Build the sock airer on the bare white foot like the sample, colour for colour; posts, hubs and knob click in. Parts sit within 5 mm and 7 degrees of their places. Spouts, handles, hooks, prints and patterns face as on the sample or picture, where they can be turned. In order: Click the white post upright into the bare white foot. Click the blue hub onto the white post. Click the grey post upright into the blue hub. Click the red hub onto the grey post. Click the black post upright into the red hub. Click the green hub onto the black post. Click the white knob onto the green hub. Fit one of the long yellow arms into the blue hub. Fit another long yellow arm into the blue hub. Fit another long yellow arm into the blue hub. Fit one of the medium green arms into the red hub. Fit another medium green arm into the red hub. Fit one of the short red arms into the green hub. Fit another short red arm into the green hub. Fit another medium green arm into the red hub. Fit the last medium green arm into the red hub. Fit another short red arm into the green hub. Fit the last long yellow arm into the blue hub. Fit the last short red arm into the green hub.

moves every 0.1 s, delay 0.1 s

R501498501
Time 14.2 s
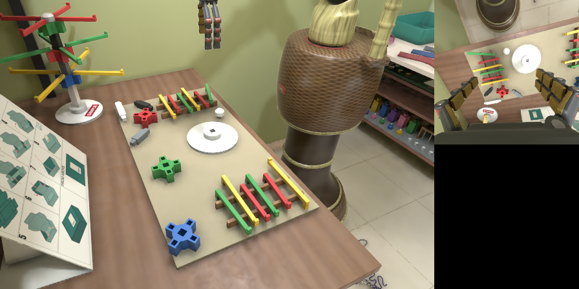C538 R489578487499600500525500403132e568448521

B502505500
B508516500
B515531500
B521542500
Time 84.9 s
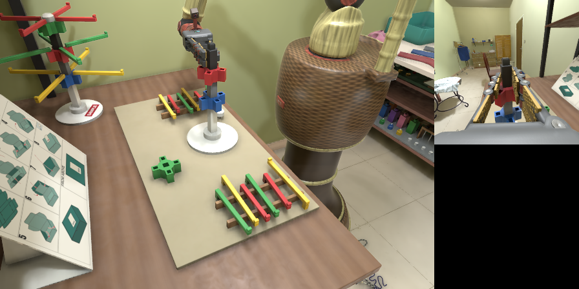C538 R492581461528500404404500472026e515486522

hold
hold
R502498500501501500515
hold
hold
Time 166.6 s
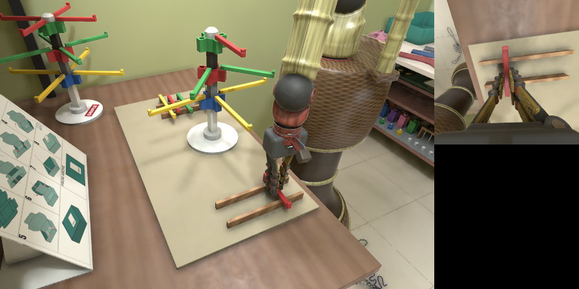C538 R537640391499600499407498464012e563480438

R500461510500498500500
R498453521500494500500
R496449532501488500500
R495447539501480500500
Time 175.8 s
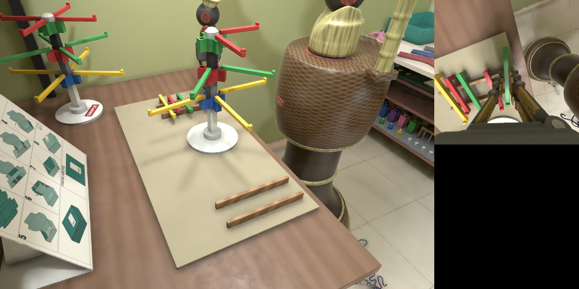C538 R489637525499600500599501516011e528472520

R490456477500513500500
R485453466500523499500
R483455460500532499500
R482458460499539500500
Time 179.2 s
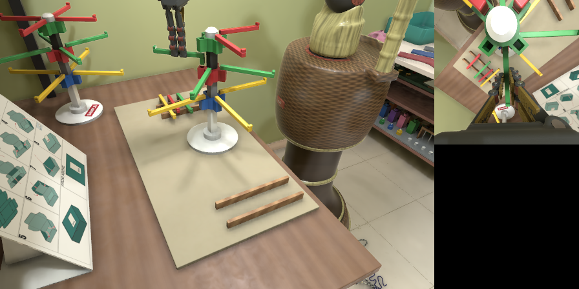C538 R471575462499600500474500403011e554449494

R499503503
R500502502
R501504501
R501506501
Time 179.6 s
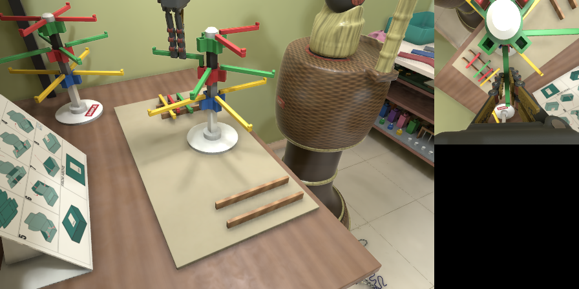C538 R470577463499600500475500403011e554450494

R501510501
R501511502
R501509502
R501504502
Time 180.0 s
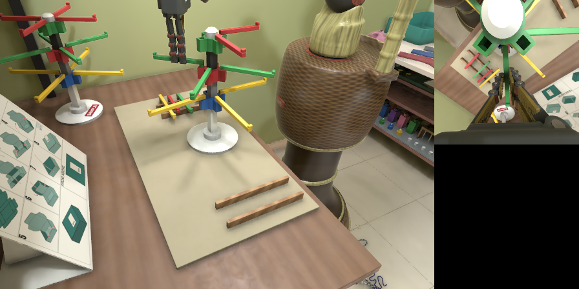C538 R470581463499600500475500403011e552451493

hold
hold
hold
R501498501500500500511
hold
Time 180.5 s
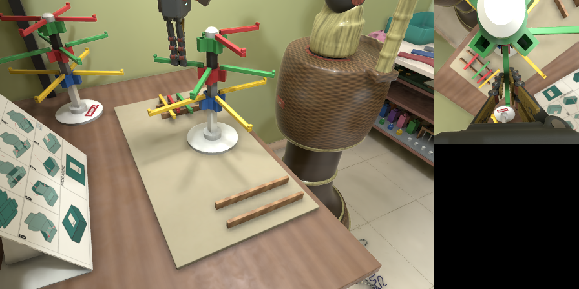C538 R471582463499600500474500403011e551451493

hold
hold
hold
hold
hold
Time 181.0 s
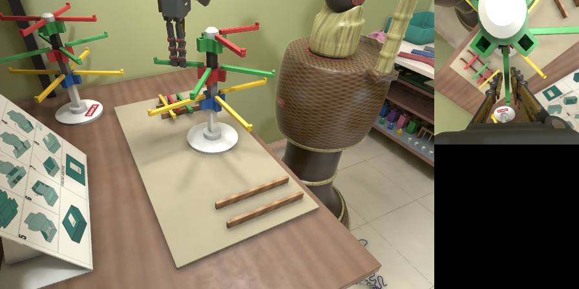C538 R471582463499600500475500403023e551451493

hold
R501497501
R501490502
R501483503
R501478509500501500500
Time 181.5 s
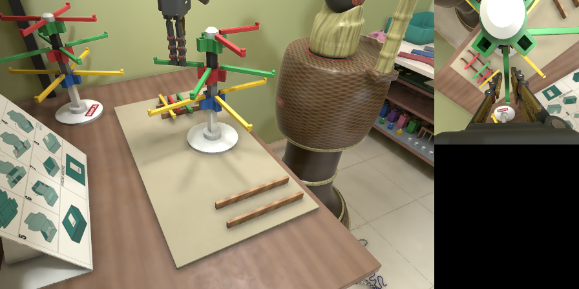C538 R470580463499600500475500403023e552451493

R501480516500502500500
R500487524500505500500
R500496530500508500500
R500510533500513499500
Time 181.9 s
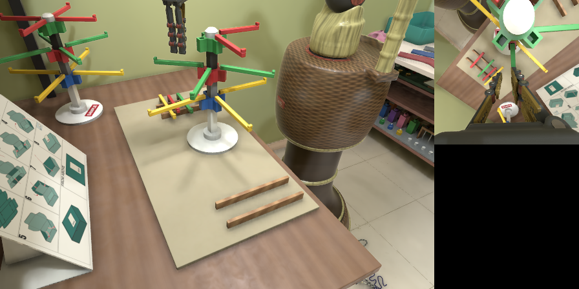C538 R470574470498600500470499405023e556448496

R499523533500517499500
R498538533500521500500
R496548534500523501500
R496554534500525500500
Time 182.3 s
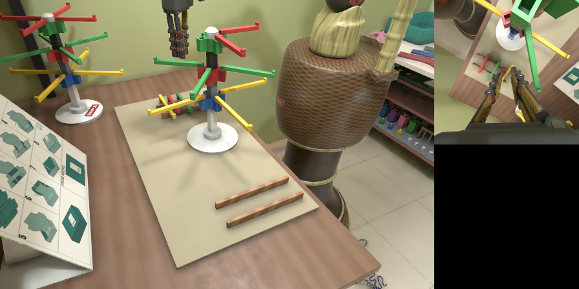C538 R469585483499600500448499415023e552450500

R495556533500525500500
R495557532500525501500
R495556531500525501500
R497553528500521501500
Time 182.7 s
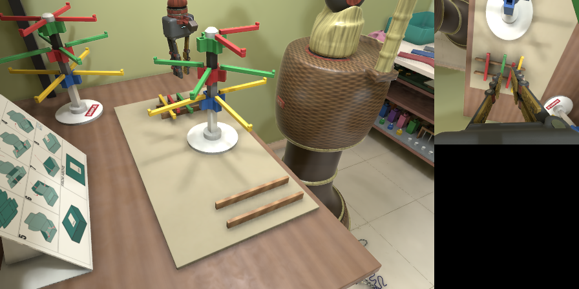C538 R467609496500600499422499438023e538460503

R497548524501516501500
R498539517501510501500
R498529511500505501500
R499518506
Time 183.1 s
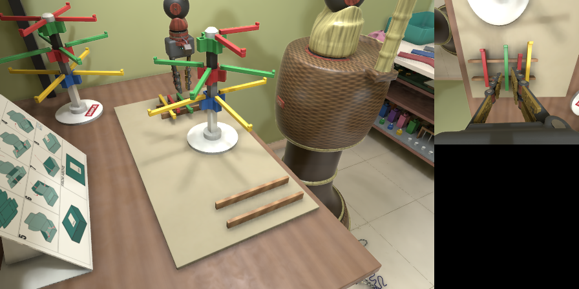C538 R465627504500600499411500455023e526471507

R501511504
R501505501501500501500
R501502500
hold
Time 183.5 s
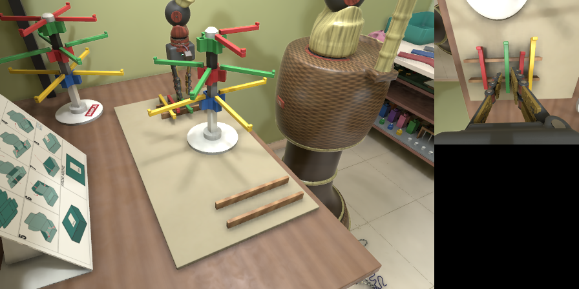C538 R465632506499600500410499456023e523475508

hold
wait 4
R501499499
hold
hold
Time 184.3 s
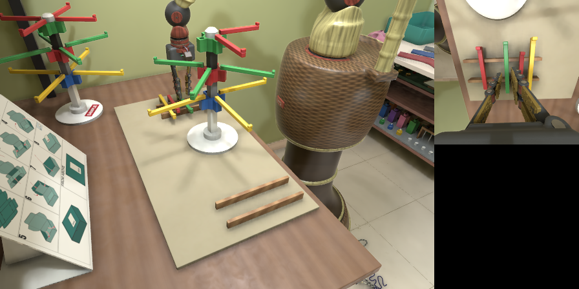C538 R465632506499600500410499456023e523475508

hold
R501508500
R501517500499500500478
R502522500
